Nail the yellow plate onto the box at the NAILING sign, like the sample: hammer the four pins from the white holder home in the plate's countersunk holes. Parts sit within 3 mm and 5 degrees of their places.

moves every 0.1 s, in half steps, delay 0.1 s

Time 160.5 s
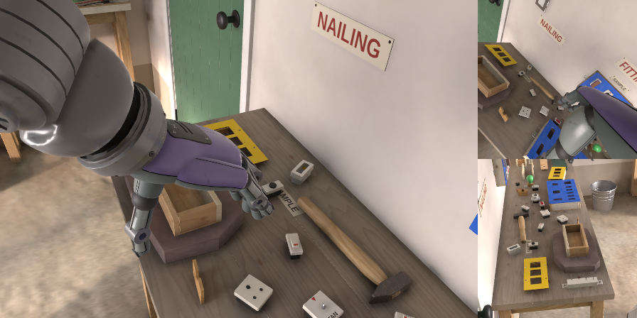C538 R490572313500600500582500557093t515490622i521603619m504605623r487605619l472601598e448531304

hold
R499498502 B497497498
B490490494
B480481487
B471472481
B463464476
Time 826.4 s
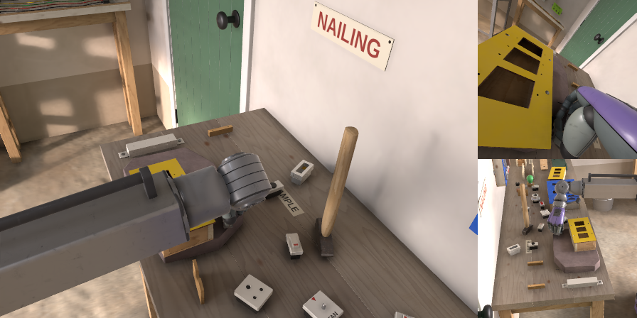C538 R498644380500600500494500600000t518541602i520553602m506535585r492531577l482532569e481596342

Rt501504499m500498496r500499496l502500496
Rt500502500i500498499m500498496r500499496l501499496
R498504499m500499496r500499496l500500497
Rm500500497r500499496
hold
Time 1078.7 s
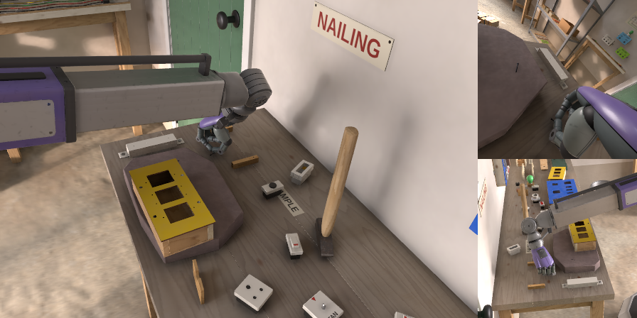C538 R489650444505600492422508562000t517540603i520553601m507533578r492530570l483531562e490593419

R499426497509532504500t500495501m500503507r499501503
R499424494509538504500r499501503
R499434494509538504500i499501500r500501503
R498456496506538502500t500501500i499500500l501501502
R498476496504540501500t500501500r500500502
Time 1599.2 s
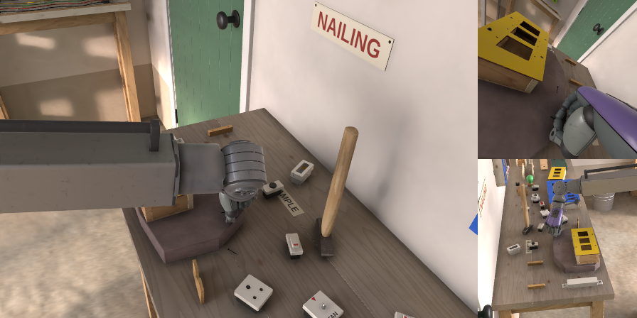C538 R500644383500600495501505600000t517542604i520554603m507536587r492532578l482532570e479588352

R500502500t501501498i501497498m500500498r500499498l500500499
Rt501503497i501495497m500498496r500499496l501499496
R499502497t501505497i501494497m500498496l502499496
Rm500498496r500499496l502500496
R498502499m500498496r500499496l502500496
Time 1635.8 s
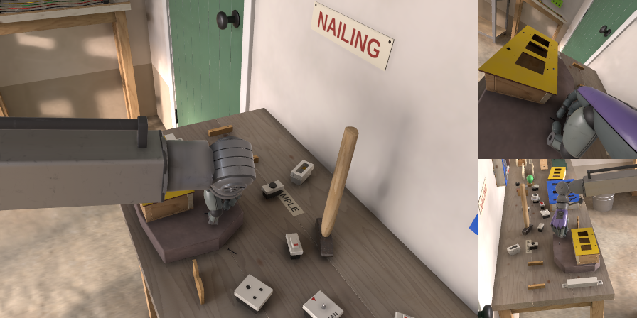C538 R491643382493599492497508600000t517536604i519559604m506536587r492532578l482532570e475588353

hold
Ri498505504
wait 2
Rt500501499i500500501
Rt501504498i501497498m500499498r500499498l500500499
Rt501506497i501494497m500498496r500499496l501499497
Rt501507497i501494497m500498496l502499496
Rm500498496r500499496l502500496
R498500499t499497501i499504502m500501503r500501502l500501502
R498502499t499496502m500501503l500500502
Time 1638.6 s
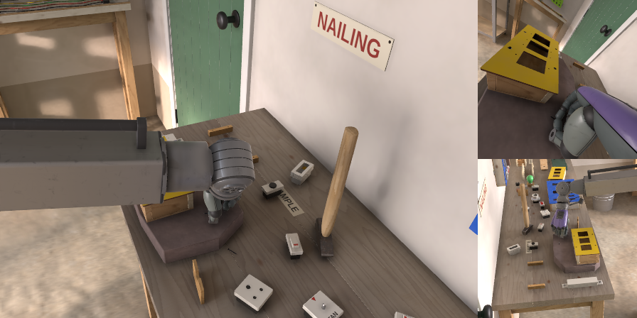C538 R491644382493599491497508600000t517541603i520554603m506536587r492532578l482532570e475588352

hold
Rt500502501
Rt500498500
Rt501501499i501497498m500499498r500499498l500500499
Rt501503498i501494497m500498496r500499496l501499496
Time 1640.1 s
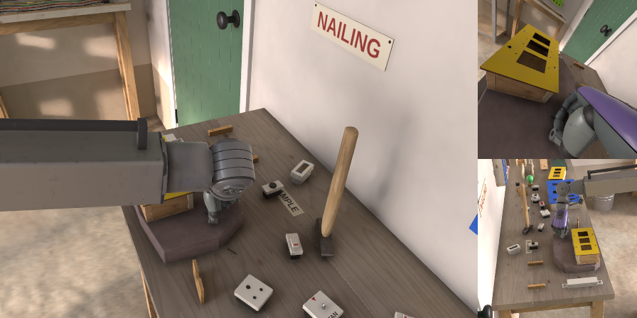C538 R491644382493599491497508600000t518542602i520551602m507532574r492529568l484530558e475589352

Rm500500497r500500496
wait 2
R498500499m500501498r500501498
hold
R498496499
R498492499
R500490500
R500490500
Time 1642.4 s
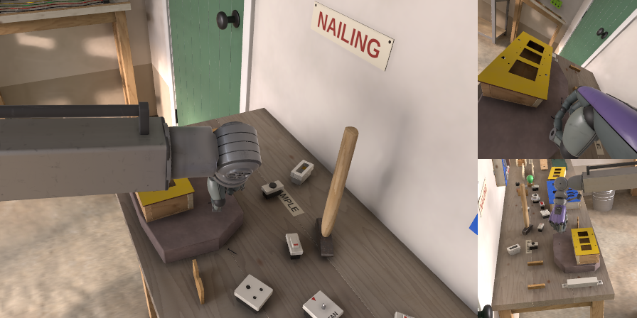C538 R493637383493599491497509600000t518542602i520551602m507532570r492529564l483531557e477583353

hold
R499486497
R499470497
R498446499500502500500
R496432499501506498500
R494428498503518495500
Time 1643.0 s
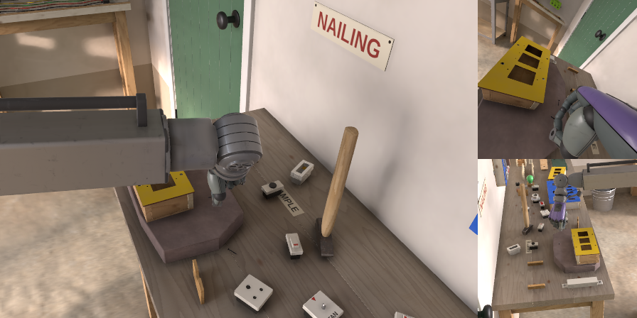C538 R493632383493599491497509600000t518542602i520551602m507532570r492529564l483531557e476578353

R489438498506528494500
R488448497508536491500
R487460498508536488500
R487468498502534482500
R487476498498530477500
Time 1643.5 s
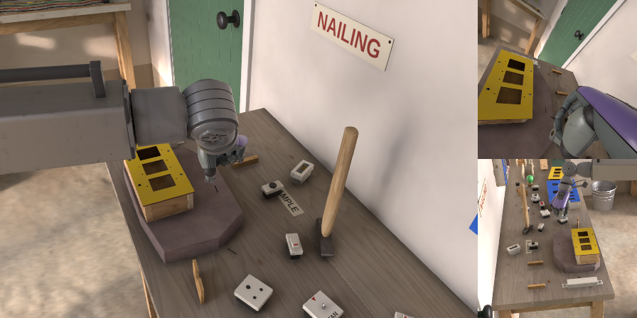C538 R491618383498600497521503598000t518542602i520551602m507532570r492529564l483531557e465567350

R488484500493522471500
R490492501489516466500
R492496502485512464500
R491498499483510465500
R493498500483510465500
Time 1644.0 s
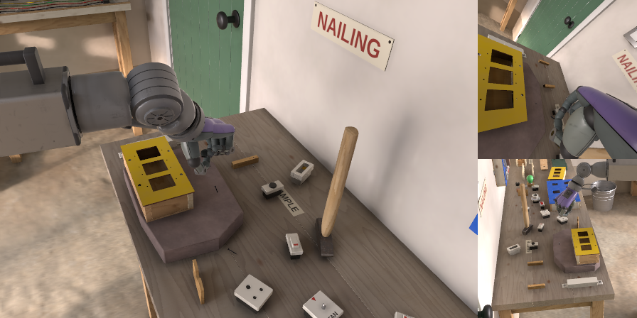C538 R489614383521597489539502592000t518542602i520551602m507532570r492529564l483531557e447565354

R493500500483510465500
R493500500483508465500
R493502500481508464500
R494500498483510465500
R494500498484510463500
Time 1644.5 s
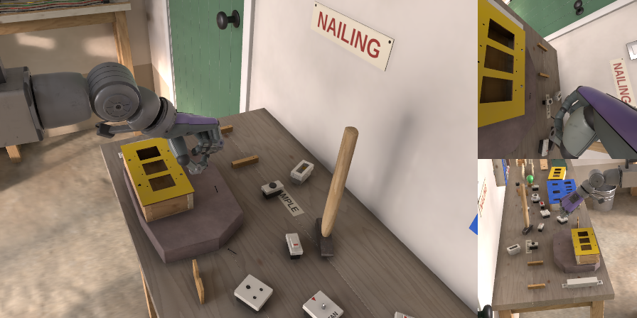C538 R489614383547584472547503588000t518542602i520551602m507532570r492529564l483531557e432569360

R494504498483508465500
R496506499481506464500
R496514499480504465500
R496518499477502466500
R496522499476500467500
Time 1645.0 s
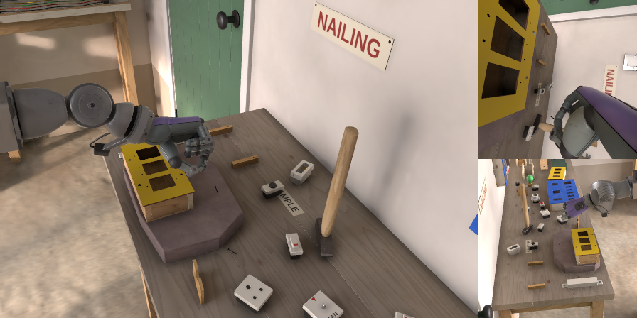C538 R489615382567561458553500585000t518542602i520551602m507532570r492529564l483531557e421578367

R497522501476500467500
R498524499476500467500
R498524499476500467500
R497518501480498472500
R498512499485498478500
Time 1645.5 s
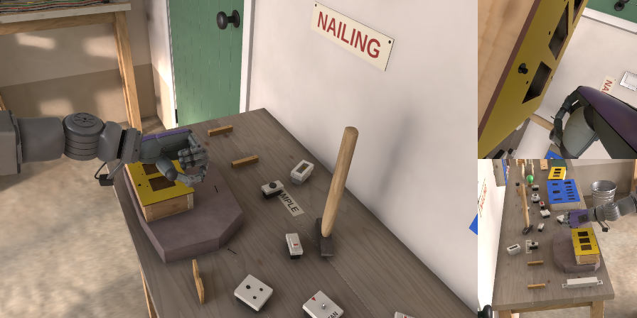C538 R488620382580531448554503584000t518542602i520551602m507532570r492529564l483531557e414594371

R500506500
R501502498496500495500
hold
hold
hold
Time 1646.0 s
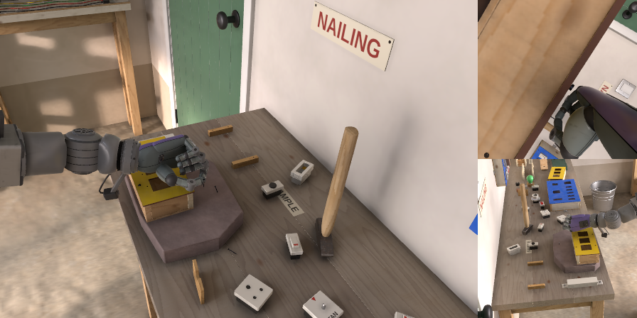C538 R489622383583519447553504584000t518542602i520551602m507532570r492529564l483531557e413600372

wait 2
Rt501509495i502492494m500500502l501500502
Rt502515490i503487489
Ri503487488m500500501l501500501
Rt502516489i503486488
Rm500500499
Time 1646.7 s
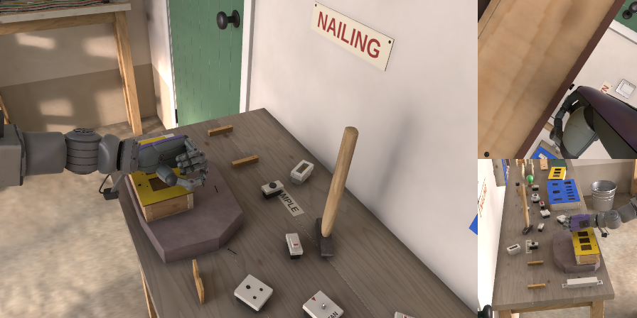C538 R489622383583519447553504584000t518542602i520551602m507532571r493529565l483531557e413600372

hold
hold
Rm499500507
Rm499503510
Rm499503510
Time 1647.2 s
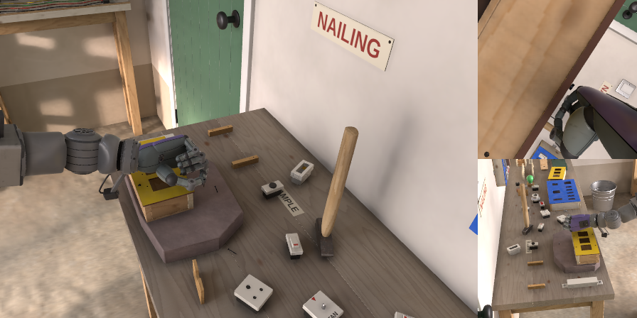C538 R489622383583519447553504584000t518543603i520551602m506532574r493529565l483531557e413600372

Rm500504510
Rm500505509
Rm500505509
Rm499506509
Rm499506509
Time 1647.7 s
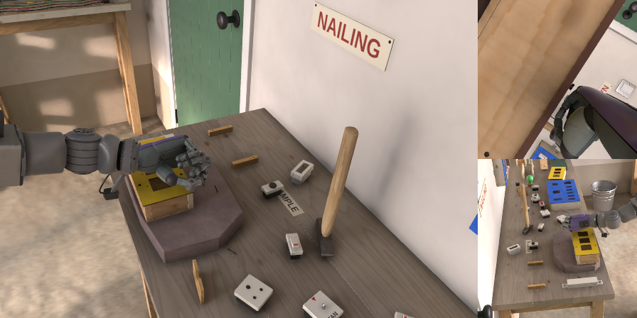C538 R489622383583519447553504584000t517543603i520551603m506539589r493529565l483531557e413600372

Rm499507509
Rm500507508
Ri503486487m500508508
Rm500507507
Rm500505506
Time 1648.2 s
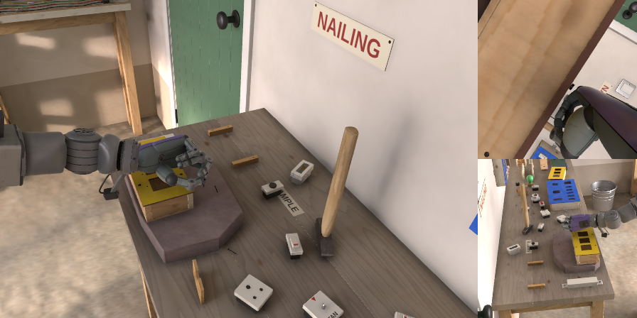C538 R489622383583519447553504584000t517543603i520552603m505548601r493529565l483531557e413600372

Rm500503505
Rm500499503
Rm500497502
Rm500503504
Rm500505505
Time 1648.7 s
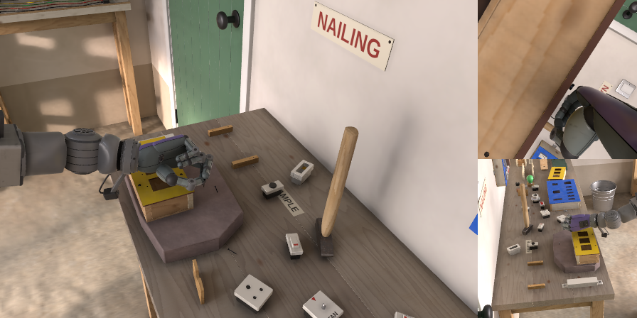C538 R489622383583519447553504584000t517543603i520551602m505551608r493529565l483531557e413600372

Rm500506505
Rm500504504
Rm500503504
Rm500503503
Rt503515489m500503503
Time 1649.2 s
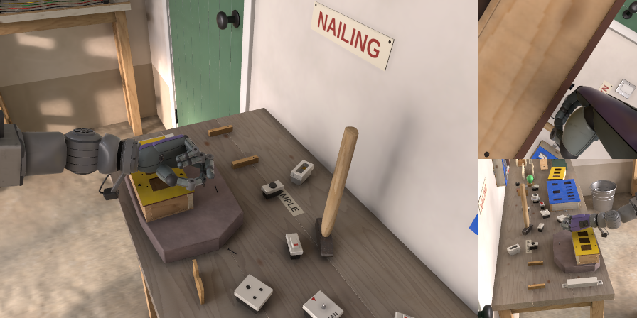C538 R489622383583519447553504584000t517543603i520552603m505558615r493529565l483531557e413600372

Rm500503503
Rm500503503
Rm500503503
Rm500503503
Rm500503503
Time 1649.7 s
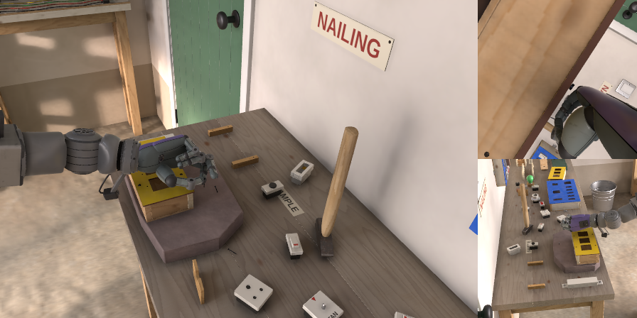C538 R489622383583519447553504584000t517543603i520552603m504563619r493529565l483531557e413600372

Rm500504503
hold
hold
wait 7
Rm500494501
Rm500487495
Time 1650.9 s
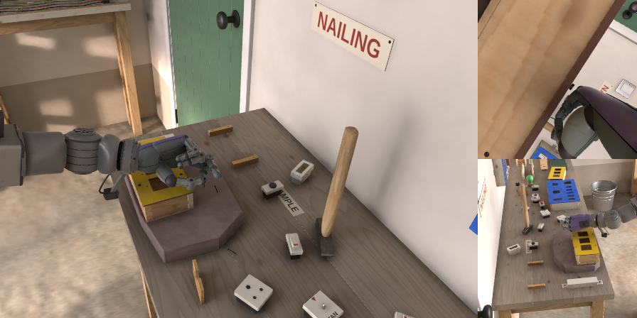C538 R489622383583519447553504584001t517543603i520552603m504567623r493529565l483531557e413600372

Rm500487495
Rm501487494
Rm501488493
Rm501489493
Rm500490493
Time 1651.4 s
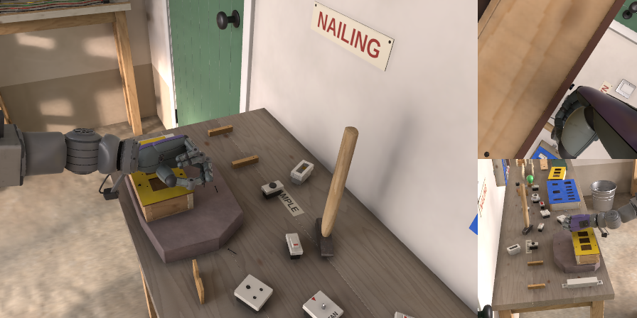C538 R489622383583519447553504584000t517543603i520552603m505548615r493529565l483531557e413600372

Rm500493495
Rm500492494
Rm501496497
Rm500499500
Rm500502501
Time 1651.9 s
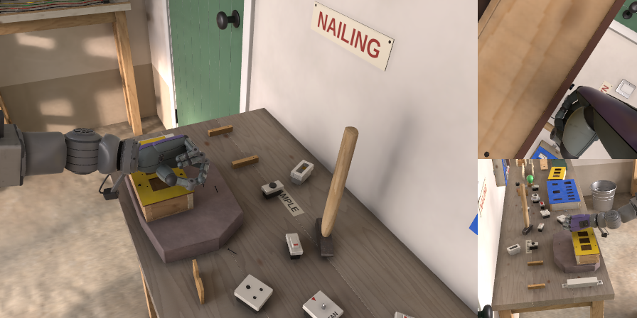C538 R489622383583519447553504584000t517543602i520551602m505538608r493529565l483531557e413600372

hold
Rl501499505
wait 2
Rl501500504
Rl502500504
Rl502500504
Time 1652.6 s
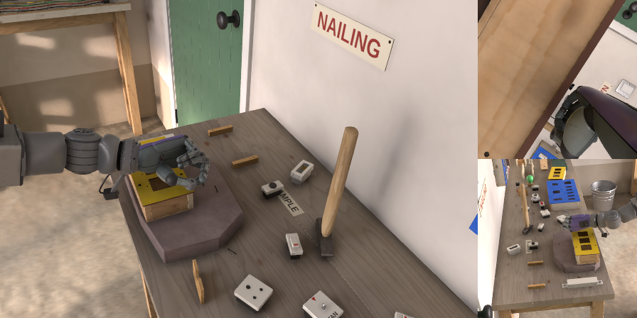C538 R489622383583519447553504584000t517543602i520552602m505540609r493529565l483530560e413600372

Rl502500504
Rl502500504
hold
hold
hold
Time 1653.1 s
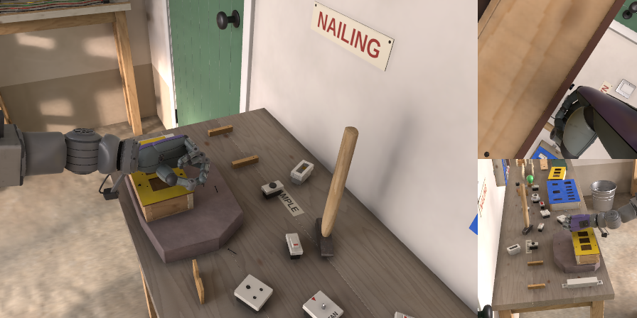C538 R489622383583519447553504584000t517543602i520552602m505540609r493529564l483529564e413600372

hold
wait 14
Rm500503503
hold
hold
hold
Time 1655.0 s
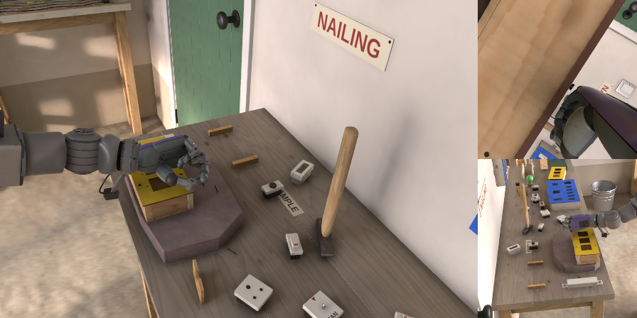C538 R489622383583519447553504584000t517543602i520552602m505541611r493529564l483529565e413600372

hold
hold
hold
hold
hold
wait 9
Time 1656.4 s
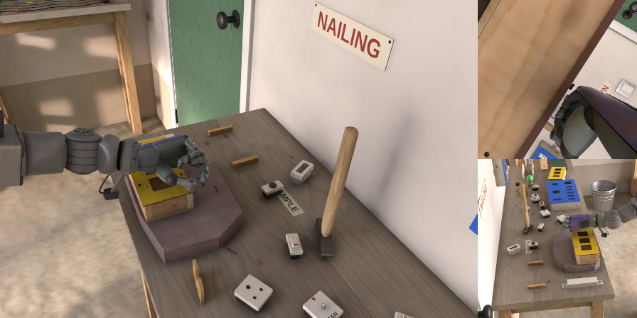C538 R489622383583519447553504584000t517543602i520552602m505541612r493529564l483529565e413600372

R492498504501500498500
R484498513
R475498524501500496500
R472498527502500494500
R469498530500500493500
R469498530500500493500
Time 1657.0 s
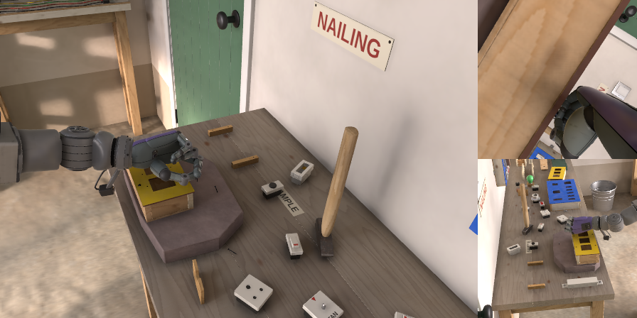C538 R484622387583517447553502585000t517543602i520552602m505541612r493529564l483529565e409601375

R467498531
R471498529501500496500
R474498526501500496500
R480500520501500496500
R489500509
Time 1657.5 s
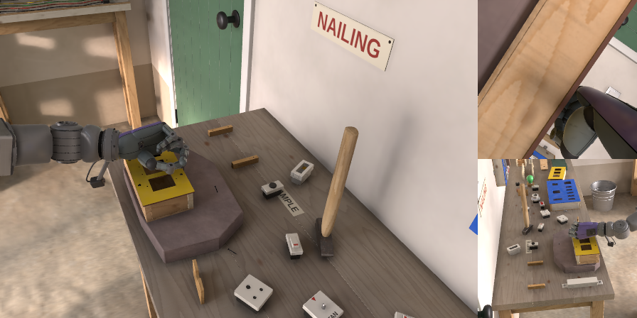C538 R477621395584513447553500584000t517543602i520552602m505541612r493529564l483529565e403603382

hold
R499498497
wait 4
R499492497
R501484498
R501480498
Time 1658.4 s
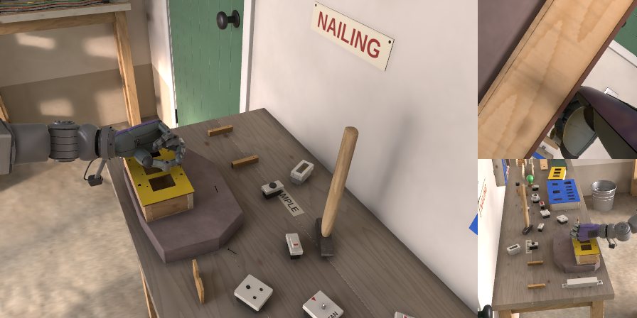C538 R476621396584512447553499584000t517543602i520552602m505541612r493529564l483529565e402603383

R501482498
R499488497
hold
hold
hold
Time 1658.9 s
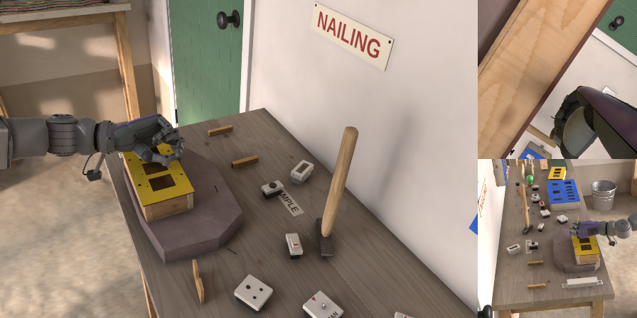C538 R476618396584512447553499584000t517543602i520552602m505541612r493529564l483529565e402600383

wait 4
R501502498503500499500
R499508497
R501514496504500501500
R501518496506500502500
R501516496
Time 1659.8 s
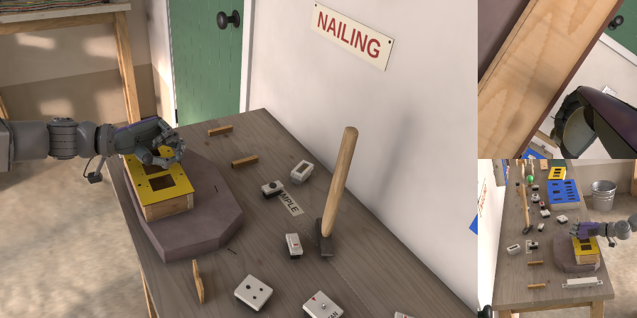C538 R476620396584514447553497584000t517543602i520552602m505541612r493529564l483529565e402602382

R501514496504500501500
hold
hold
hold
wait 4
R499520497
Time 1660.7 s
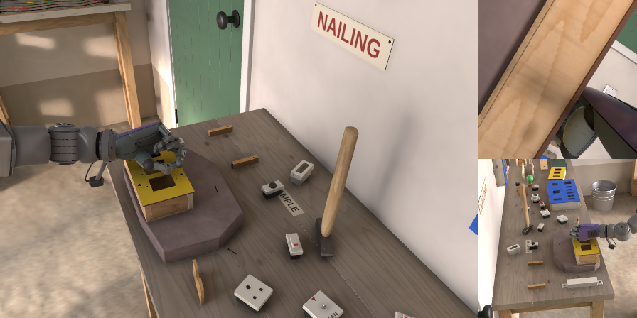C538 R476623396584515448553495584000t517543602i520552602m505541612r493529564l483529565e402604382

R499538497
R499534497
hold
R500506500m500502502
R500498500m501504504
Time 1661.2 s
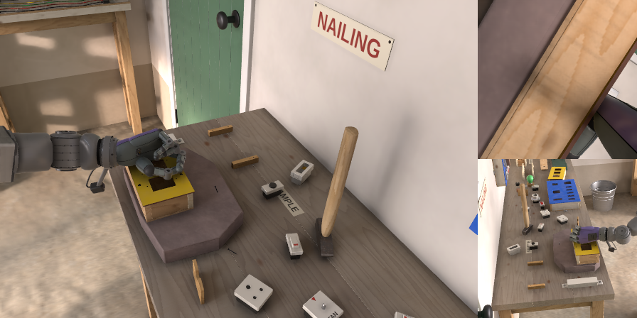C538 R476626395584515448554495584000t516543602i520551602m505541611r493529564l483529565e402607382

Rm500506505
R501498498m499506505
Ri503486488
hold
Rm501495496l500500501
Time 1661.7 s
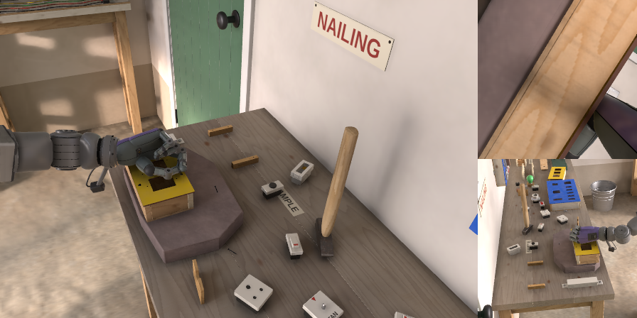C538 R476626395584515448553495584000t516543602i520551602m504546616r493529564l483529565e402607382

Rm501495496
hold
Rm498512507
Rm499510505
Rm499510505
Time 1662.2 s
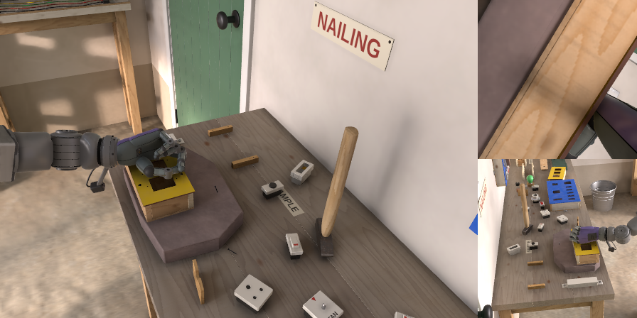C538 R476626396584515448553495584000t516544602i520551602m504545615r493529564l482528565e402607382

Rm501509502
Rm501509502
Rm501509502
Rm501510502
Rm500510502
